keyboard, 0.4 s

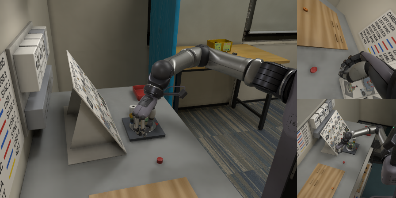R 4 438 667, 0 100 0, -61 0 -79, 10, tips 13 27 104, 20 50 105, 5 50 105, -8 36 47. Base. Camera 546, 2 43 90, 100 -4 0

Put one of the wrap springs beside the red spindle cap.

> f61 s7 q5 x10
